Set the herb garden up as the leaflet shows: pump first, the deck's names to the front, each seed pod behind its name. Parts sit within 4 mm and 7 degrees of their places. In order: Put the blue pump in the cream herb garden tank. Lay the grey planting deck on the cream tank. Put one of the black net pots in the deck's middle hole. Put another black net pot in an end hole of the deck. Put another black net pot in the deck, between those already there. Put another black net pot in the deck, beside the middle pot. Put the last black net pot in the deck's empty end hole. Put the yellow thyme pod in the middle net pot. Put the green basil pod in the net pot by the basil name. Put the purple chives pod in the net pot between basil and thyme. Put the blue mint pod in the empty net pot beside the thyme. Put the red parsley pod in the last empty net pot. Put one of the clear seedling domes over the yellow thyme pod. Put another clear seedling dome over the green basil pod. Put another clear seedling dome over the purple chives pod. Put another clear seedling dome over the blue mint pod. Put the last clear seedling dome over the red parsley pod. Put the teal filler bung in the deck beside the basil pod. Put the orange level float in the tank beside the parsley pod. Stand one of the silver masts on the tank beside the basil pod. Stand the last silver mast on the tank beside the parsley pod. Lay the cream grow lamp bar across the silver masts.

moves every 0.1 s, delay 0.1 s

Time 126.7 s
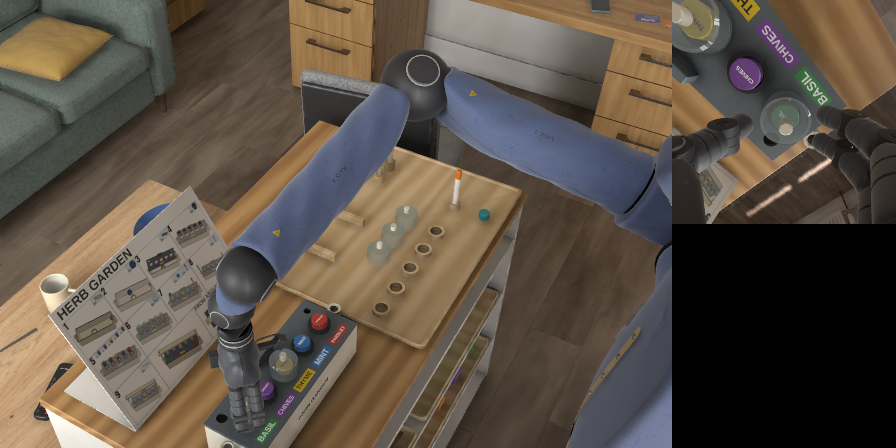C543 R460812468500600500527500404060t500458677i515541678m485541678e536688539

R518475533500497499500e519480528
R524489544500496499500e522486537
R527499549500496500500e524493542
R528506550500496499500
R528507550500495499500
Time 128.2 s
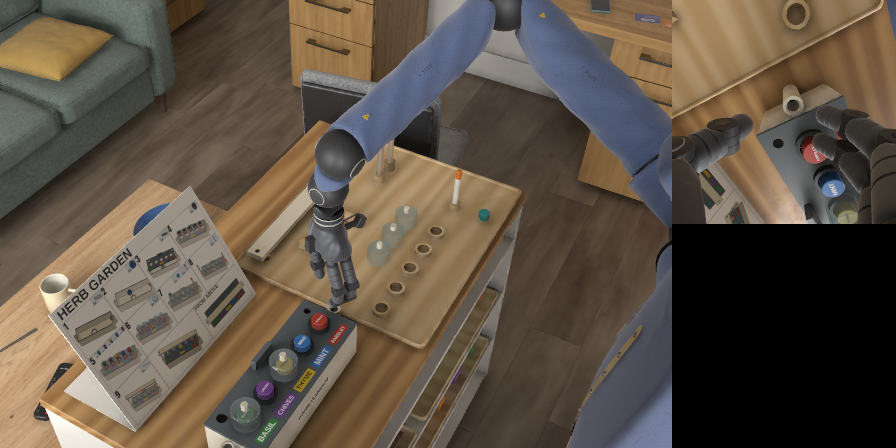C543 R499812543500600500551500414060t500458677i515541678m485541678e580679596

R527508549501494500500e536506527
R528508548501495500500
R528508549500495499500e538522531
R527508549500495499500e538524530
R527510549501496500500e537517524
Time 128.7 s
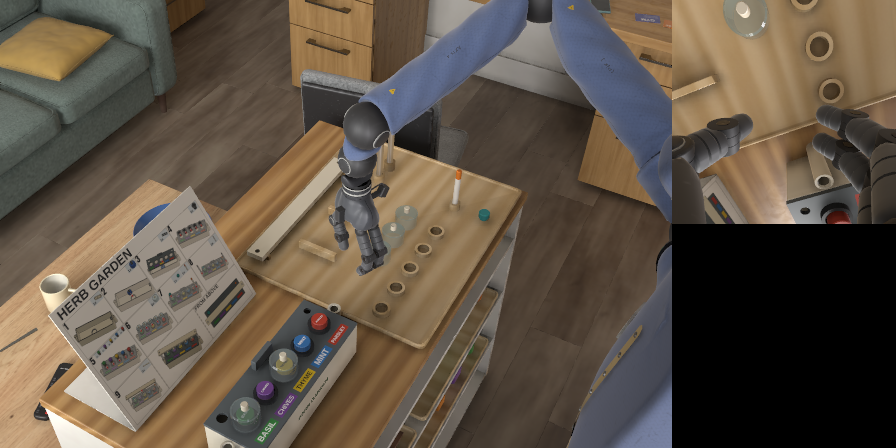C543 R513816570500600499560499420060t500458677i515541678m485541678e600683611

R526510546501496500500e537520523
R524513544501496500500e535528523
R523517540
R515516526501499500500
R508513512
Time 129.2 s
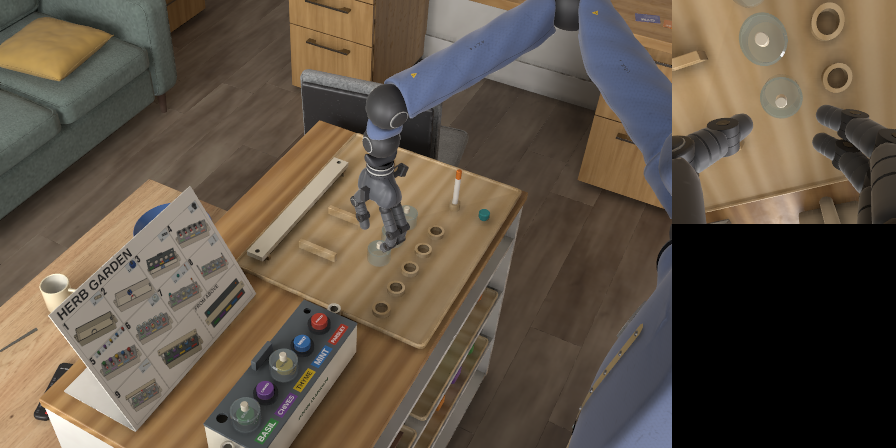C543 R525824594500600500565500424060t500458677i515541678m485541678e619695624

R502506503
R500501500
hold
hold
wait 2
R500498497
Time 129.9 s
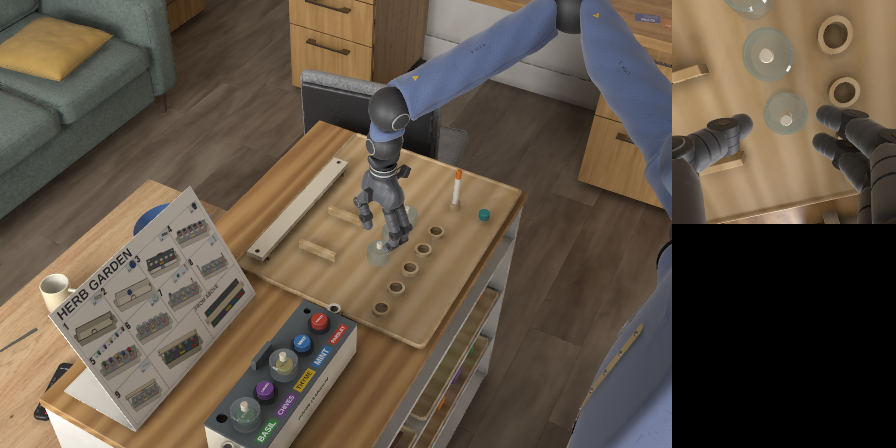C543 R526827596500600500565500424060t500458677i515541678m485541678e621697625

hold
R500498498500499500500
R500498499
R500498499500500500500
R500499499
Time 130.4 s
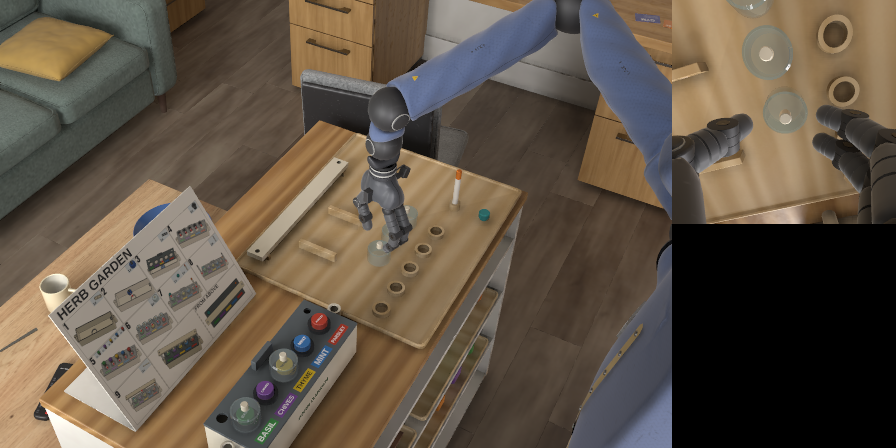C543 R526827596500600500565500424060t500458677i515541678m485541678e621697625

R500505499
R500512498
R500520498
R500525498t500504500i500495500m500496500
R501521499t500505500m500495500
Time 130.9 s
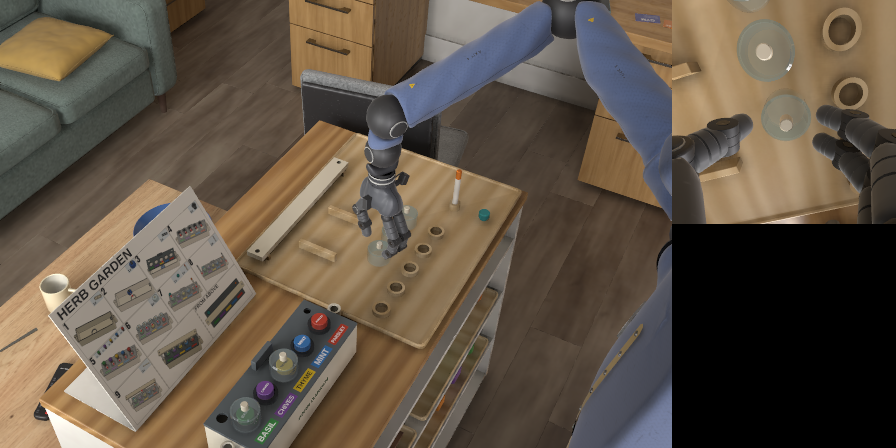C543 R526834596500600500565500424060t500458677i515541678m485541678e619700625

R501513499t500505500i500495500m500495500
R500505499t500505500i500494500m500495500e500510502
Rt500505500i500494500m500495500e501508502
Rt500501500i500499500m500495500
Rt500503499i500497499m500498499
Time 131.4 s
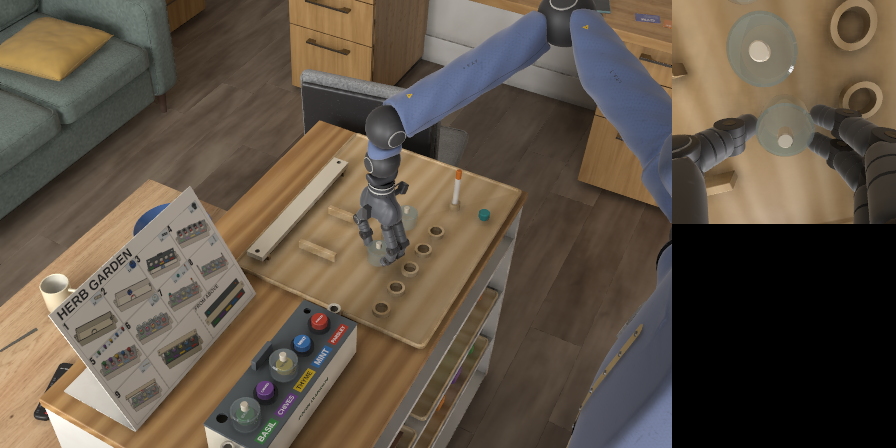C543 R526839596500600500565500424048t500464677i515534679m485534678e618705626

R500498499t500508498i500494498m500496499
R500492498t500513497i500491498m500492498
R500483497i500491498
R497469492t500513497i500490498m500491498
R494459485t500512497
R487458474e487478490
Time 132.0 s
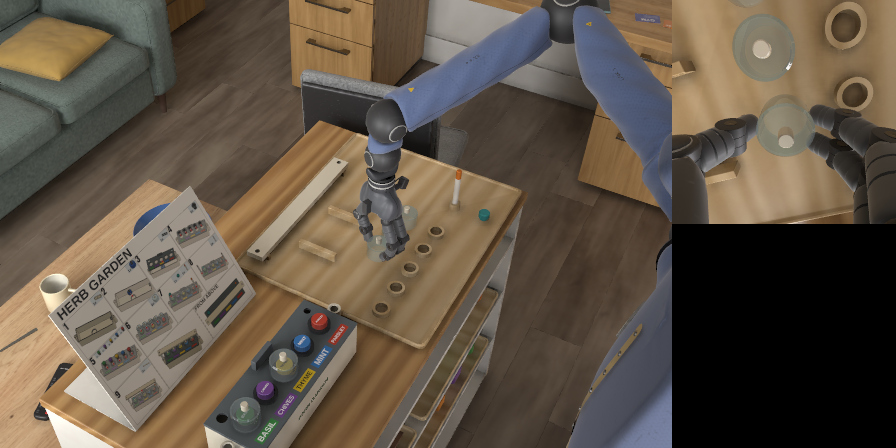C543 R525835595500600500565500424046t500465676i515534678m485534678e619702626

R481463464e477478486
R477472456
R475480452
R475485451
R474486450e461493479
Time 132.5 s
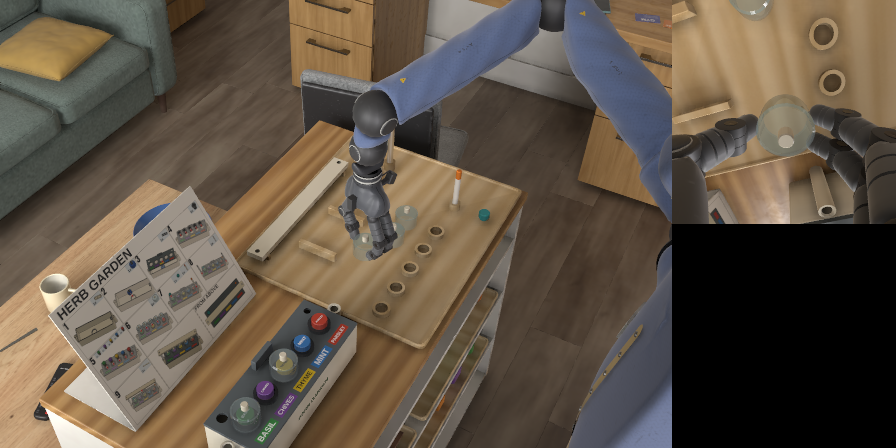C543 R515816576500600500565501424046t500465676i515534678m485534678e608692619

R474487449e461492477
R474487449e462495477
R474488450e463496476
R474487450e464495474
R475487450e465496473
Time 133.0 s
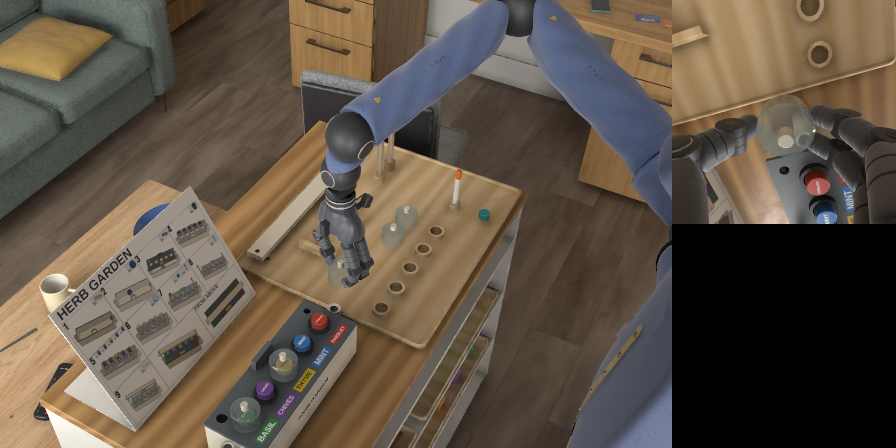C543 R502810550500600500565500424046t500465676i515534678m485534678e587688606

R475487450e465496471
R475488450
R474488450e466494466
R474488450e468482458
R474487450e470480456
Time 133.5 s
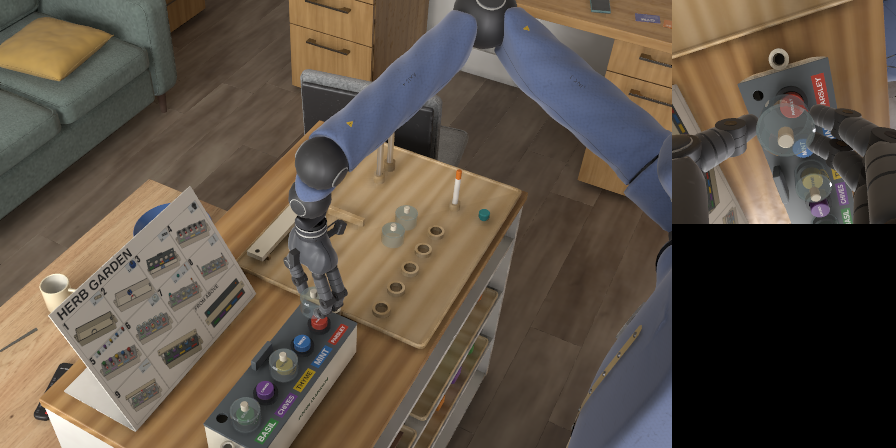C543 R488804523500600500565500424046t500465676i515534678m485534678e568684588

R474487449
R475490450
R474495450
R475501451e471506460
R478513457
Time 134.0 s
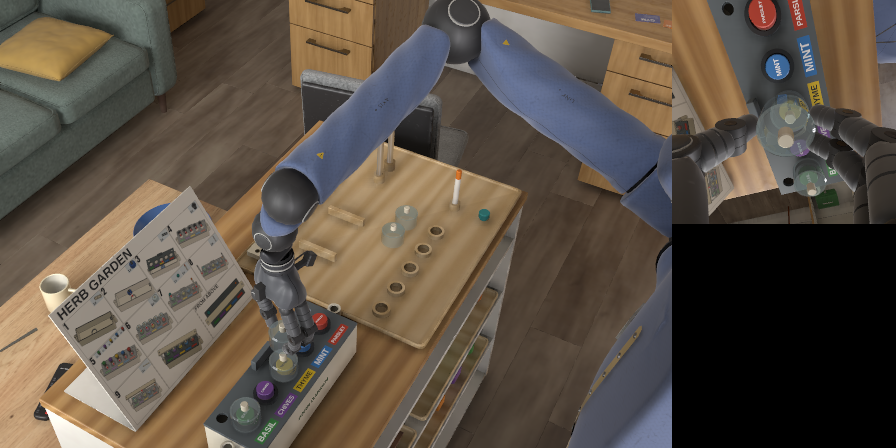C543 R475799497500600500565500424046t500465676i515534678m485534678e553679565

R483522466
R491524481
R497518492
R500509498
hold
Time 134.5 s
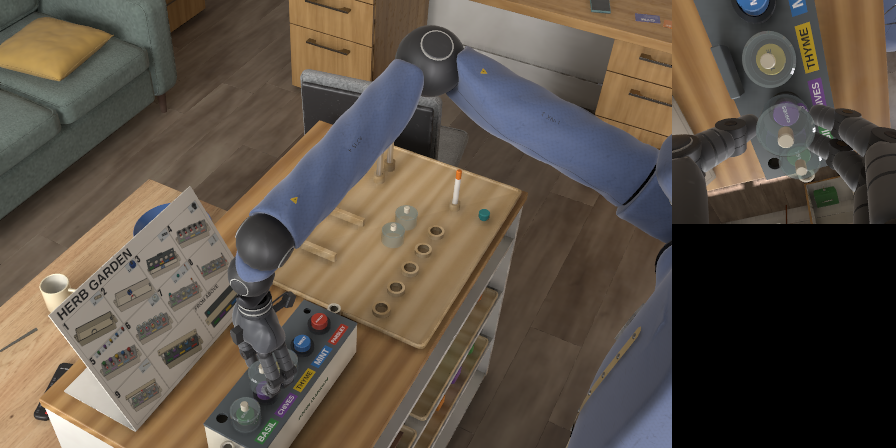C543 R467808482501600500565500424046t500465676i515534678m485534678e543686553

hold
R501499499
hold
hold
hold
R501500500
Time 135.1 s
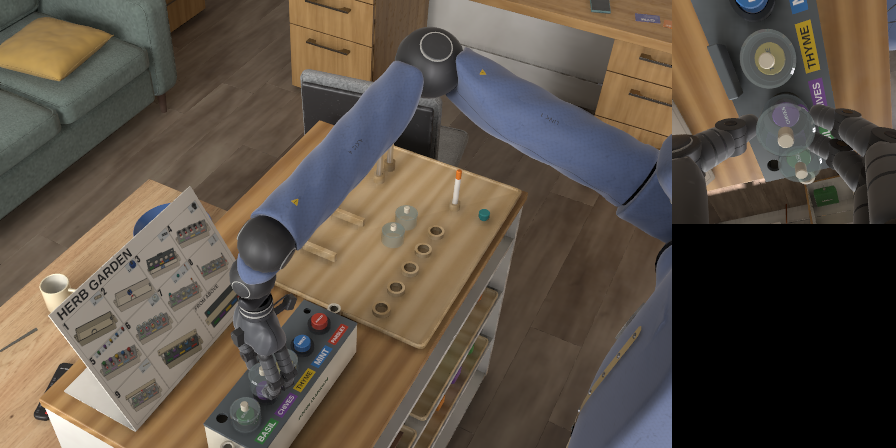C543 R467810482500600500565500424046t500465676i515534678m485534678e542687553

hold
hold
hold
R500505497
R500511496
R500513497
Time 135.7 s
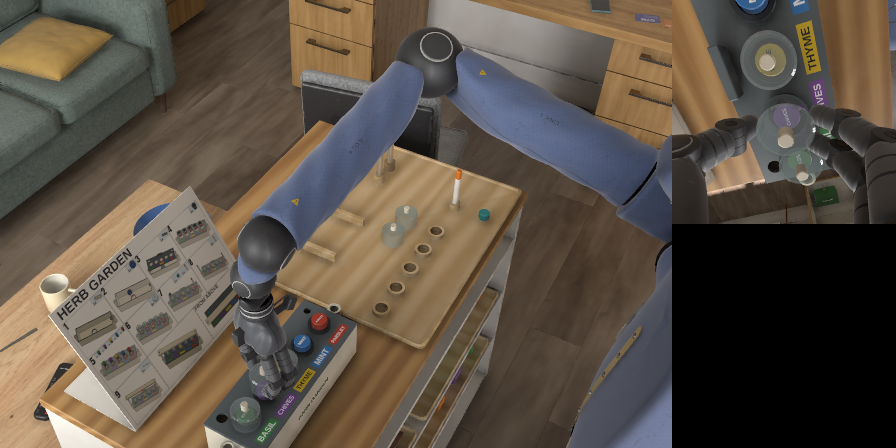C543 R468810482500600500565500424046t500465676i515534678m485534678e542687553

R500511499t500509498i500492499m500493499
R501509499t500503500i500497500m500498500
R501507499t500499500i500501500m500501500
R500504499t500498500i500502500m500502500
Rt500497500i500503500m500503500
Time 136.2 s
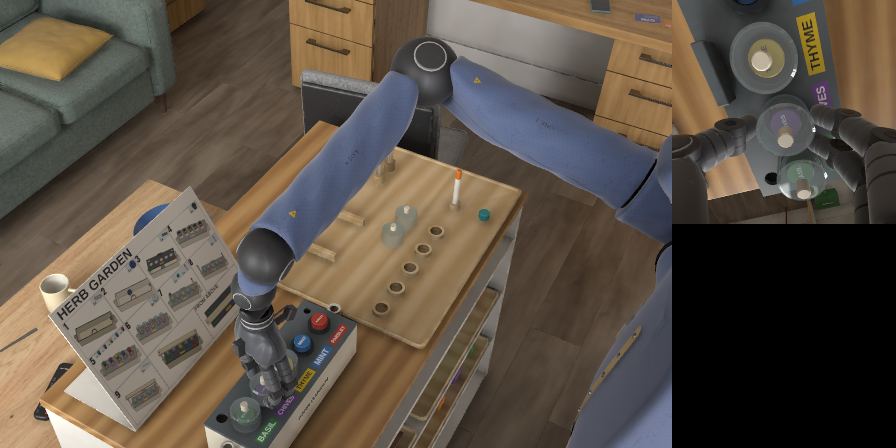C543 R467817482500600500565500424047t500464677i515534679m485534678e541692553

Rt500496500i500504500m500504500
R501499498t500495500i500505500m500505500
Rt500497500m500503500
hold
hold
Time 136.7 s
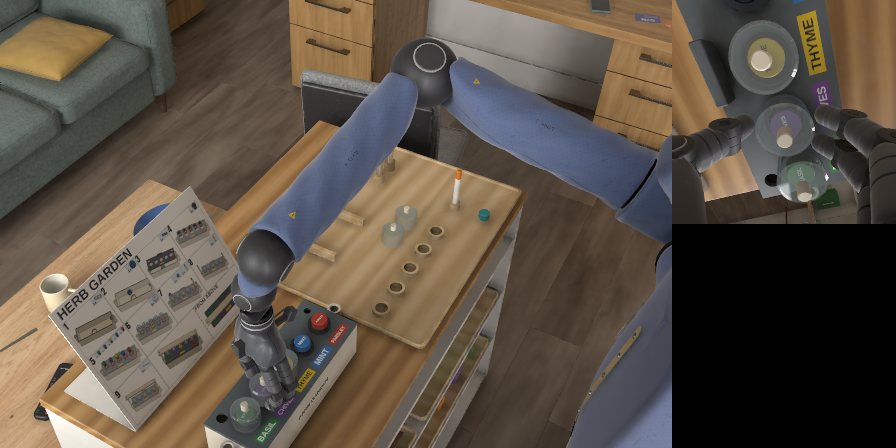C543 R467818482500600500565500424058t500459677i515539679m485540678e541692553

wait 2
R501491498t500499500m500501500
R501483498e502489497
R501474500
R503471504
R511480518
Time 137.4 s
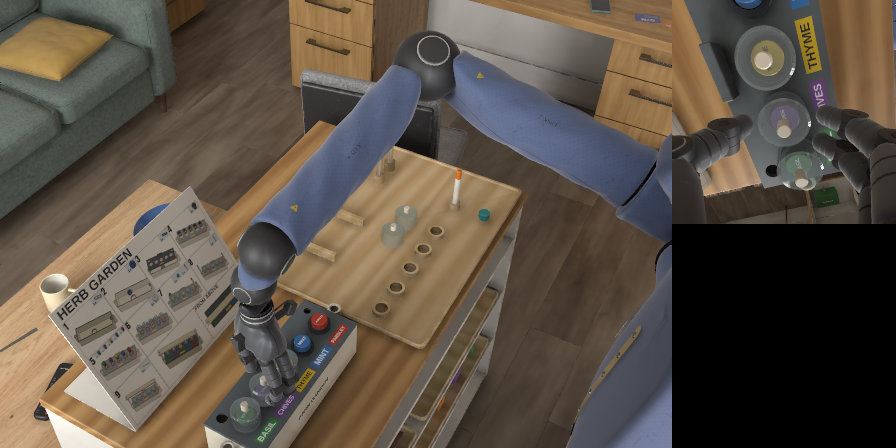C543 R468811482500600500565500424060t500458677i515541679m485541678e542687553

R519491533
R525499544e524497538
R527503548e527498539
R528505550e529500541
R528505550e530502540
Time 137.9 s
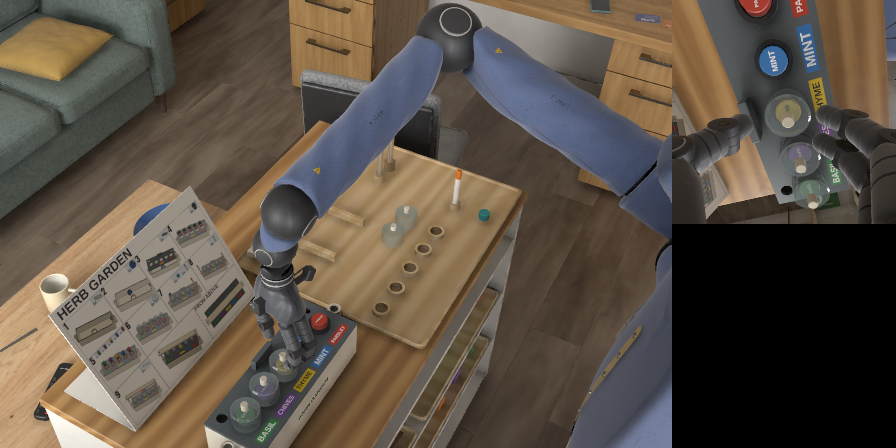C543 R477807500499600500565500424060t500458677i515541679m485541678e553683569

R528504549e531502538
R528506549e532504537
R527505548e533504535
R528505549e534504533
R528505549e535504532
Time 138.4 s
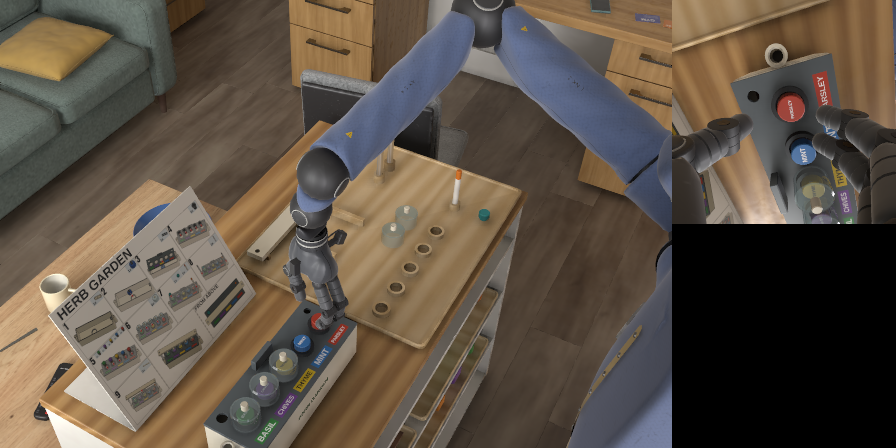C543 R491811527499600500565500424060t500458677i515541679m485541678e571683590

R528505549e536504530
R527506549e537505529
R528506550e537506527
R528505550e538506526
R528505550e539506524
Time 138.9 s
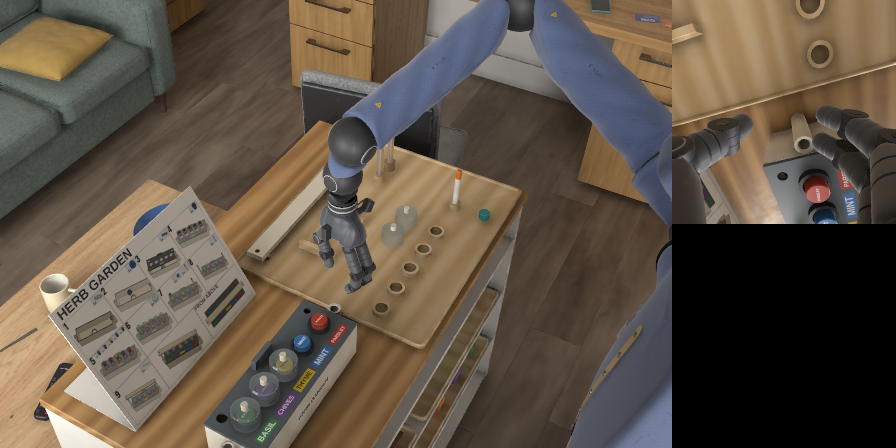C543 R505814555499600500565500424060t500458677i515541679m485541678e591685607

R528504549e539507522
R528505548e538507520
R527505549e537509519
R527505550e537508517
R527506549e536511516
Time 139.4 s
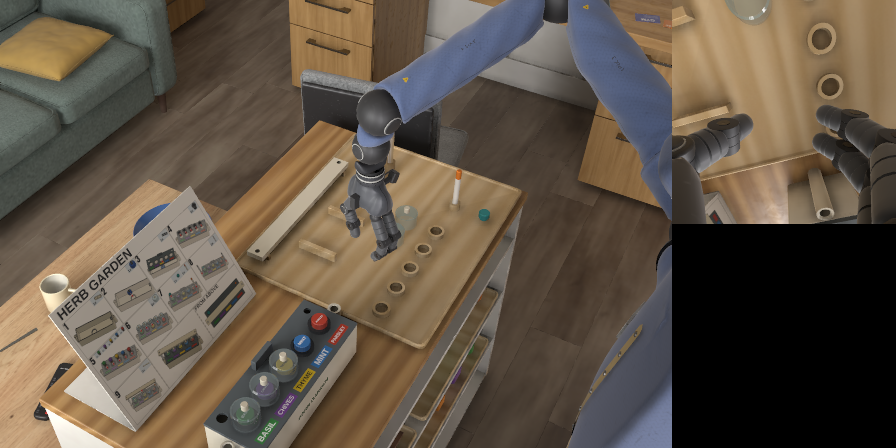C543 R520818582500600500565500424060t500458677i515541679m485541678e613688619

R527508547e538524519
R526511545e536527518
R523514541e529521513
R516515527e516513507
R508512512
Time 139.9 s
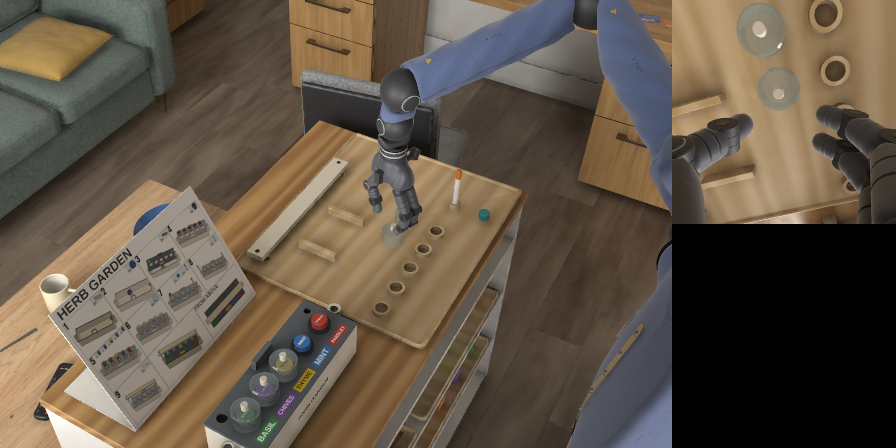C543 R532822606500600499565500424060t500458677i515541679m485541678e632697628

R502506503
hold
hold
hold
R500505499
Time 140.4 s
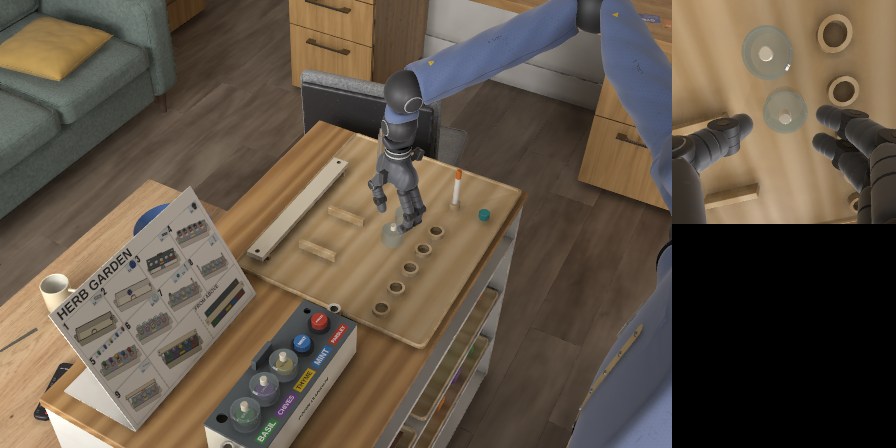C543 R535827612500600500565500424060t500458677i515541679m485541678e634699629

R500512498
R500521498
R500525499t500504500i500495500m500496500
R500521499t500505500i500494500m500495500e497520504
R500513499t500505500m500495500
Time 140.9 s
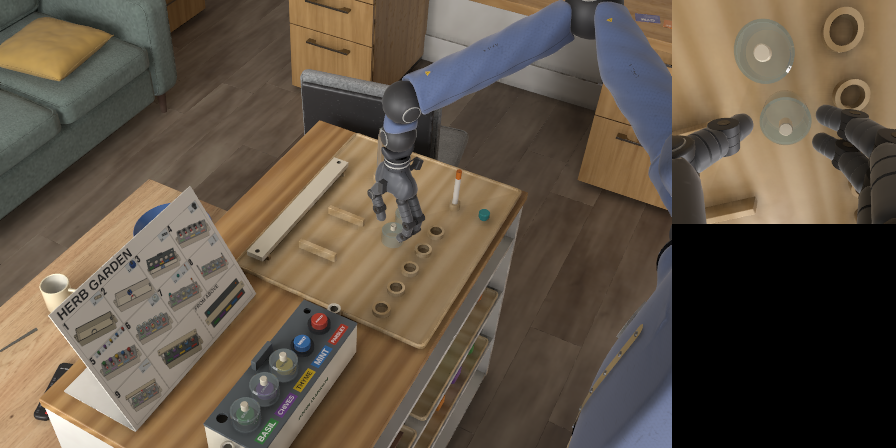C543 R535836612500600500565500424059t500459677i515540679m485540678e632703629

R501506498t500505500i500494500m500495500
Rt500505500i500494500m500495500
Rt500501500i500499500m500495500
Rt500504499i500497499m500498500
R500498499t500508498i500494498m500495499
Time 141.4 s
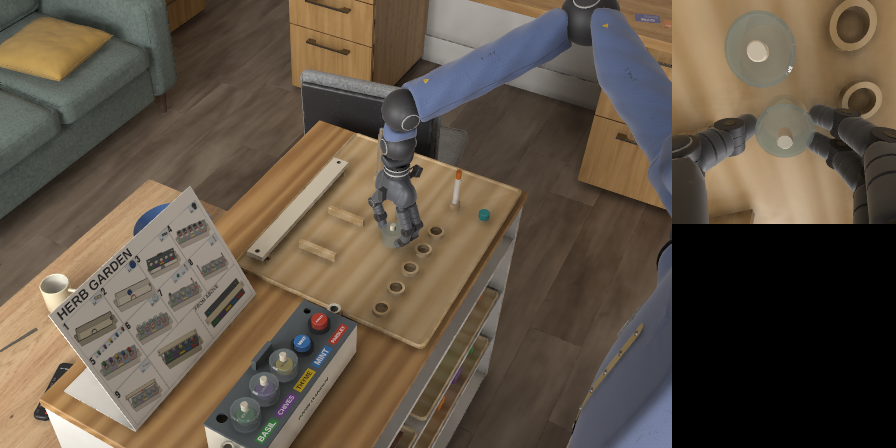C543 R535840611500600500565500424048t500463677i515534679m485534679e631707630

R499493497t500513497i500490498m500492498
R496487491t500513496i500490497m500491497
R490481478t500513497i500489498m500490498
R483478466
R477478457e471488490
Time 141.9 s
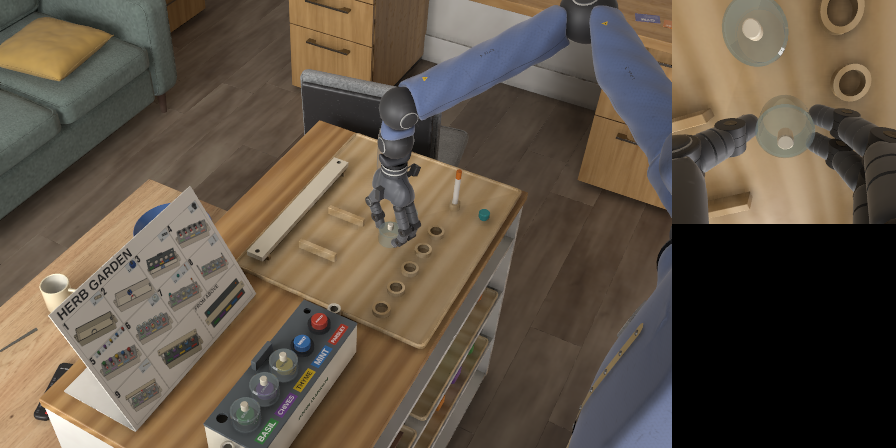C543 R533836608500600500565500424046t500465676i515533678m485534678e630705629

R476480453i500489497e467488488
R475480451e466490487
R476481452e466491486
R476481451e465491484
R475481451e464493483
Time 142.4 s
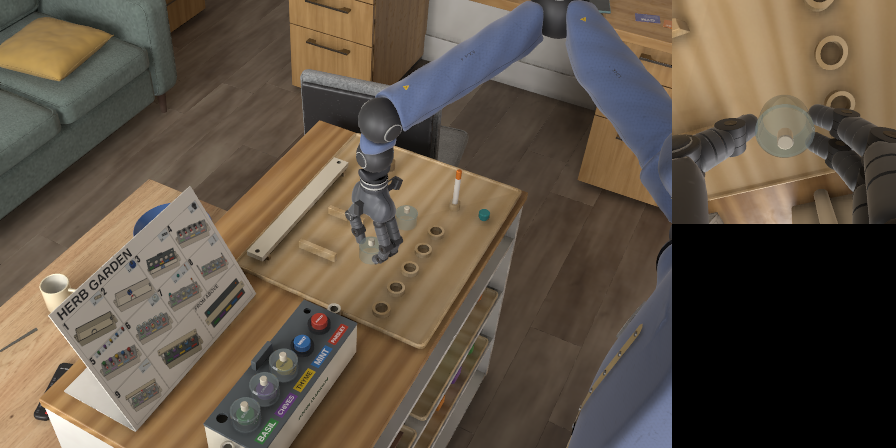C543 R519825581500600501565501424046t500465677i515533678m485533678e613698623

R476481452e465492482
R475481452e464492480
R476481451e465492479
R475481451e465492477
R475481452e466492476
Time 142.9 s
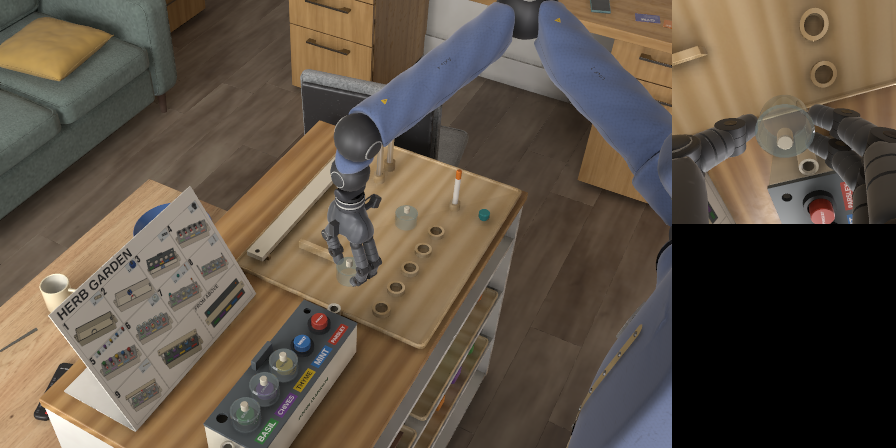C543 R507815555500600500565500424046t500465677i515533678m485533678e594692612

R476481452e466493474
R476482452e467492473
R476482451e466490469
R476484451e467479462
R475488451e467481460
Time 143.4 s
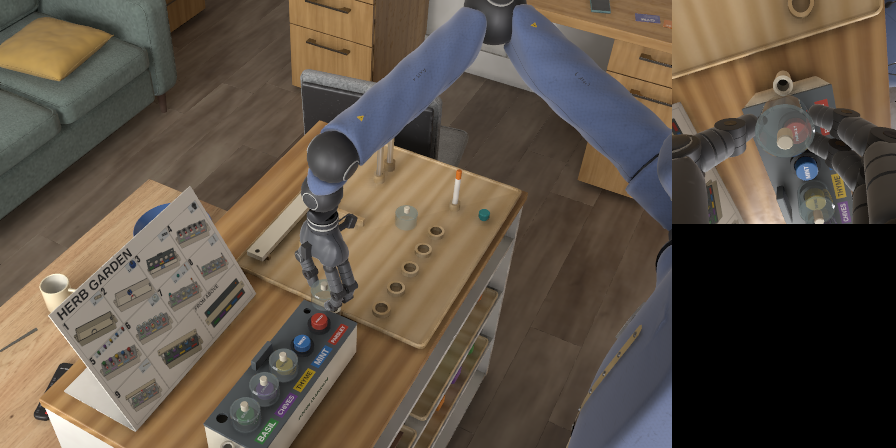C543 R495807533500600500565500424046t500465677i515533678m485533678e576686596

R476496454e468495466
R481507460e471508474
R488513475
R495514489
R499508497
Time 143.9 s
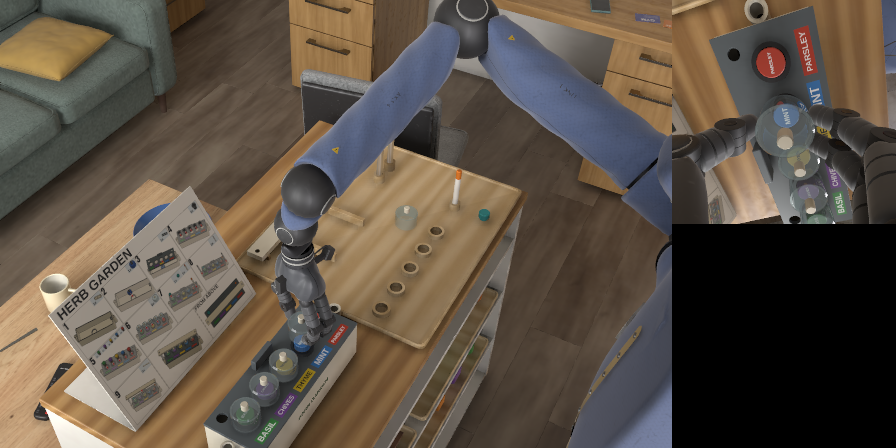C543 R484808511500600500565500424046t500465677i515533678m485533678e561683579

hold
hold
hold
R500505498
R501512498
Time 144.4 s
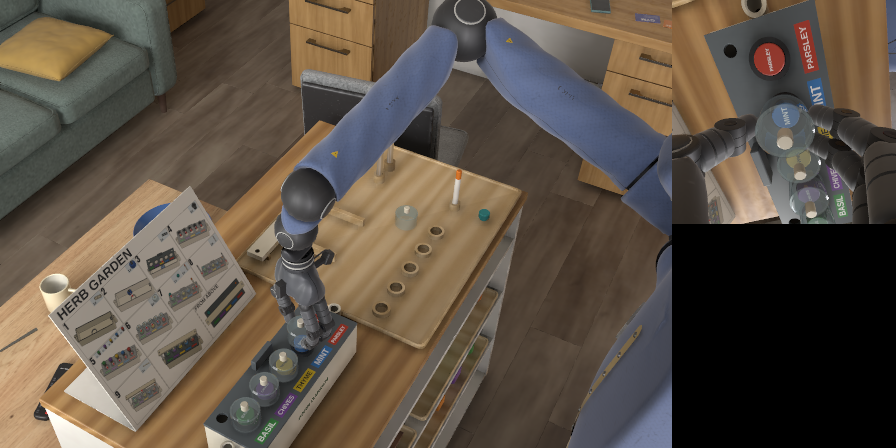C543 R484810511500600500565500424046t500465677i515533678m485533678e560685579

R501514499
R500512499t500510498i500493498m500493498
R500510499t500503499i500497499m500498499
R501508498t500499500i500501500m500501500
R501504498t500498500i500502500m500502500
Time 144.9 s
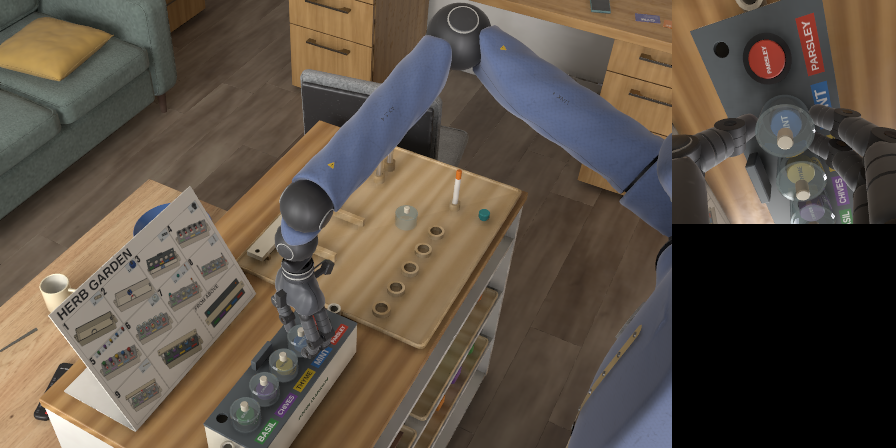C543 R484817511500600500565500424047t500464677i515533678m485534678e558689579

Rt500497500i500503500m500503500
Rt500496500i500504500m500504500
Rt500495500i500506500m500505500
Rt500497500
R500497499m500503500
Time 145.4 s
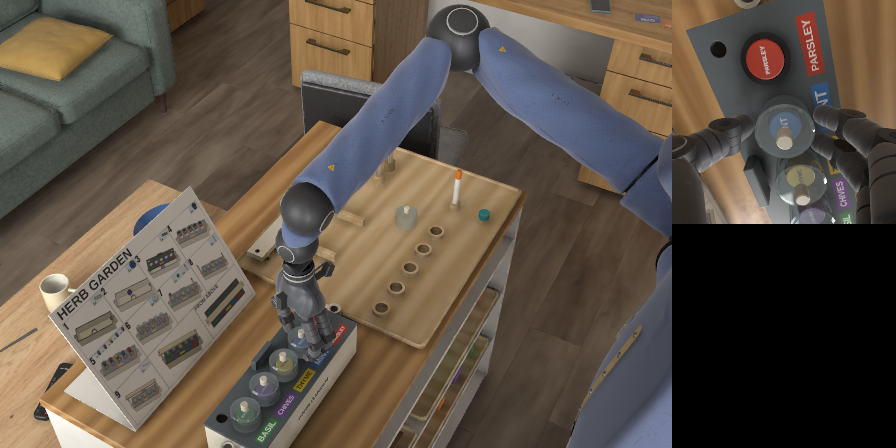C543 R484818510500600500565500424056t500459677i515538678m485538678e558690579

R500491499
R500484499
R501475499e505485498
R503471502
R509477515
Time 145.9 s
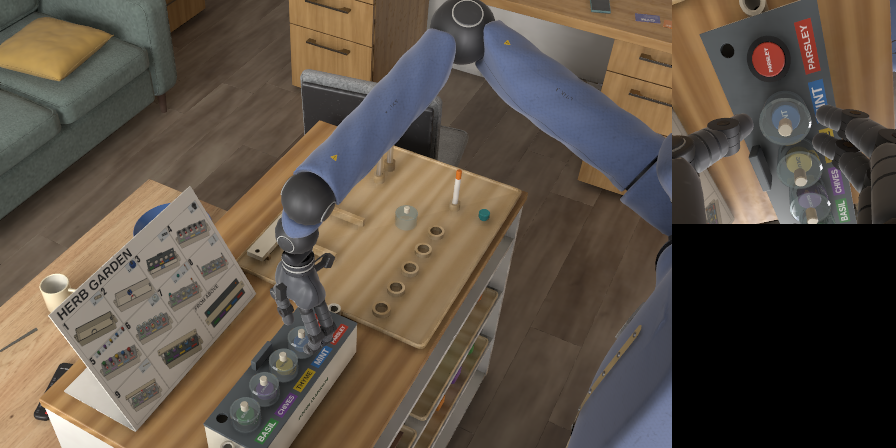C543 R484812511500600500565500424060t500458677i515541678m485541678e559686579

R517491530
R523500542e529500530
R526504547e533501532
R527506548e535504533
R527507548e535506532
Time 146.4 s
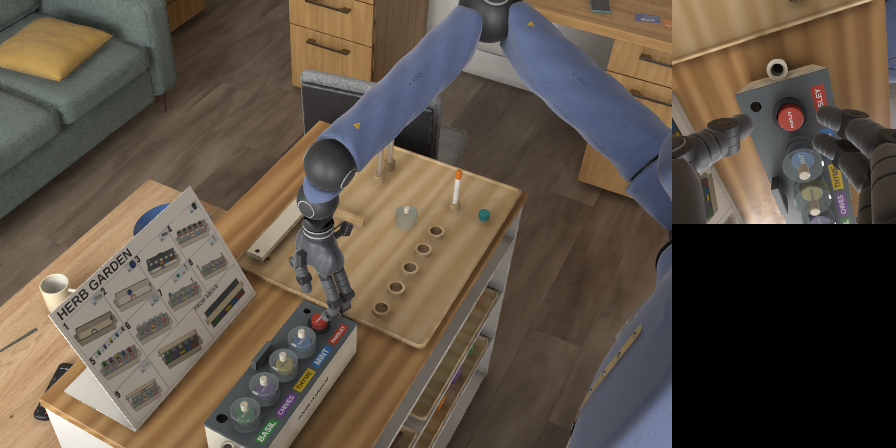C543 R494808530499600500565500424060t500458677i515541678m485541678e573682592

R527507548e536506530
R527507548e536507528
R528508549e537508527
R526506548e537507525
R527507548e537508523
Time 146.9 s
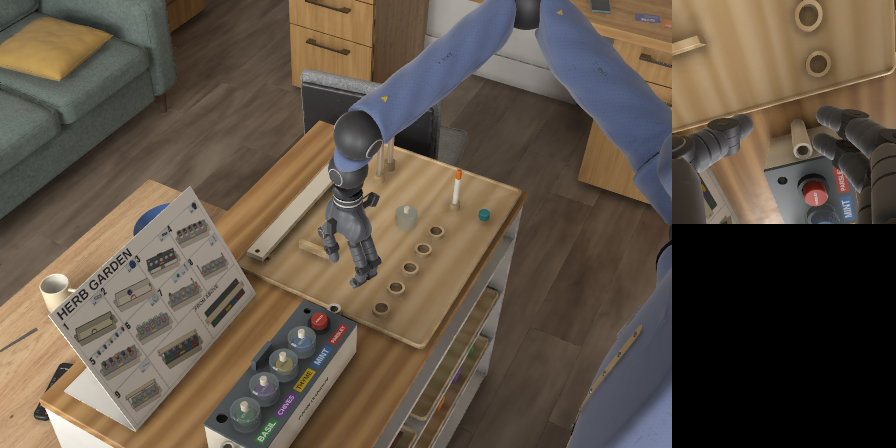C543 R507812554499600500565500424060t500458677i515541678m485541678e593685608

R527507547e538508522
R527507548e537509520
R527507549e538509519
R527507548e537509517
R527507548e536509515
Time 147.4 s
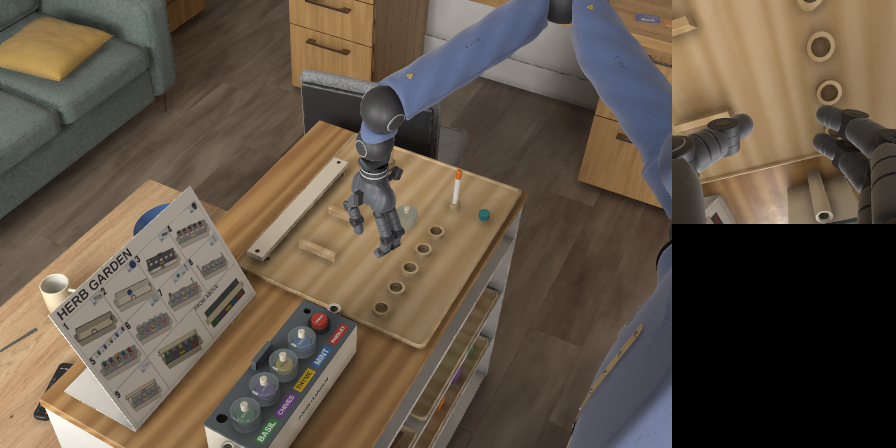C543 R522817584500600500565500424060t500458677i515541678m485541678e613688620

R526506548e534510513
R526507548e534510512
R526507548e534513512
R527508548e535524514
R526509545e533526513
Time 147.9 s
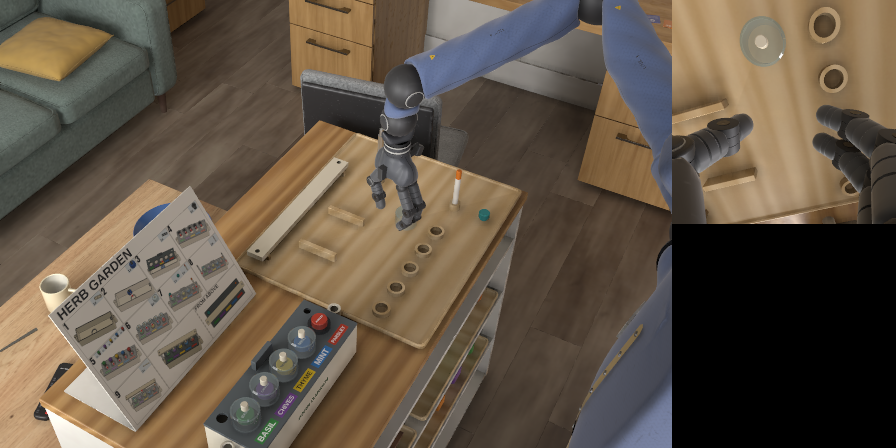C543 R535821611500600500565500424060t500458677i515541678m485541678e633693627

R522510540e524518508
R516510528
R509508516
R504504506
hold
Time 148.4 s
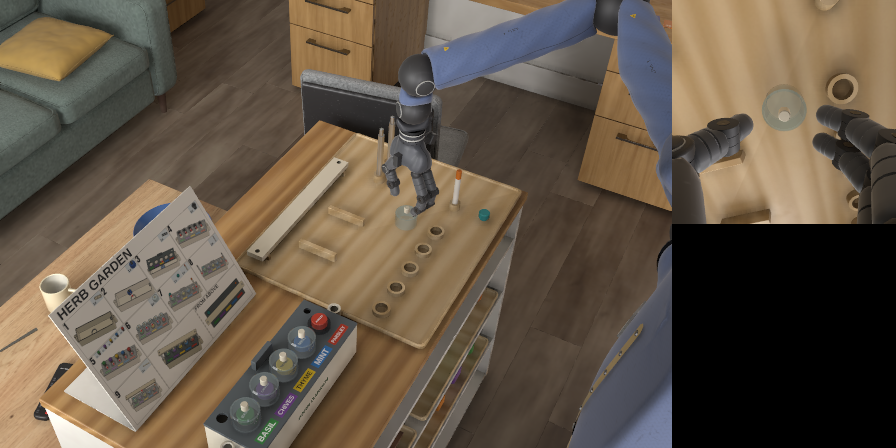C543 R544827627500600500565500424060t500458677i515541678m485541678e645701631

hold
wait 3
R500497498
hold
hold
R500499499
